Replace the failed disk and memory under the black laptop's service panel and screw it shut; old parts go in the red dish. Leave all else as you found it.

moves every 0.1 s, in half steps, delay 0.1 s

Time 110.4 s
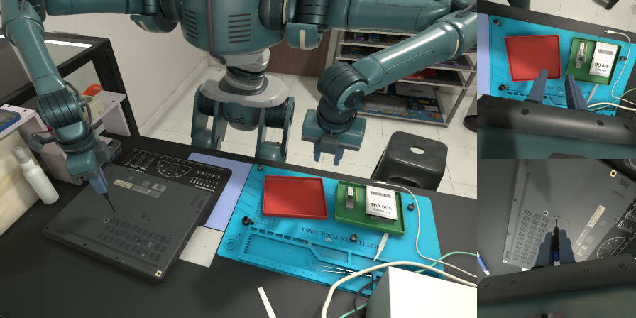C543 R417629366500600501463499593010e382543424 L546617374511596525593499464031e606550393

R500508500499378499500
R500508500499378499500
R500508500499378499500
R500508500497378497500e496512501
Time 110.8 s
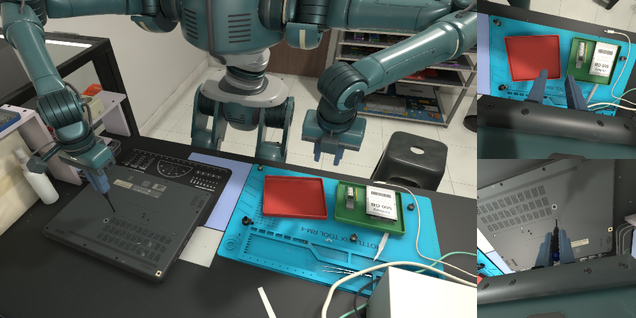C543 R417629366500600501405500531010e381545424 L546617374511596525593499464031e606550393

R500508500497376497500e496506504
R500508500499376499500
R500508500499376499500
R500508500499378499500
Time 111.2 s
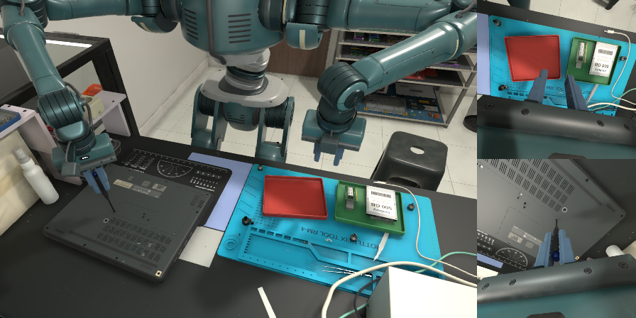C543 R417629366500600501416500445010e380547425 L546617374511596525593499464031e606550393

R500508500499378496500
R500508500499378496500e496506504
R500508500499378499500
R500508500499378499500
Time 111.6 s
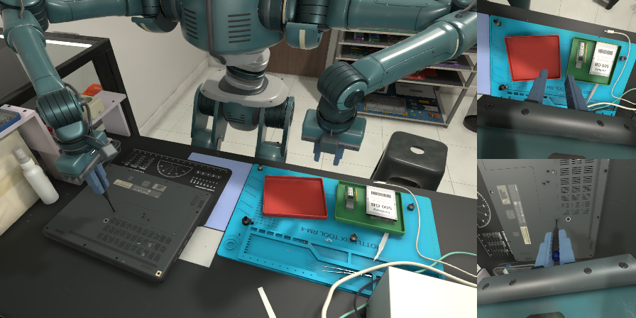C543 R417629366500600501500501400010e379549425 L546617374511596525593499464031e606549393

R500508500499378499500
R500508500499376496500
R500508500500378497500
R500508500499378499500e499504501
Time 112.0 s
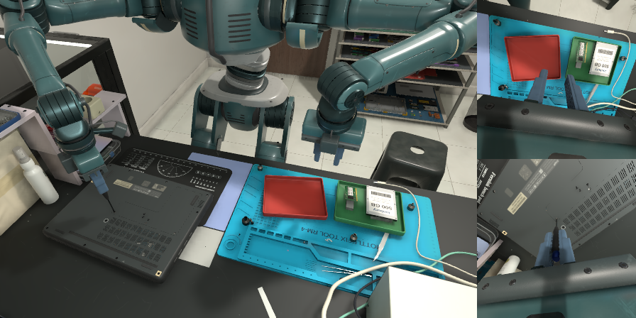C543 R417629366500600501570500429010e378551426 L546617374511596525593499464031e606550393

R500508500499376499500e500502500
R500508500499378499500
R500506500500386497500
R500500500500428497500
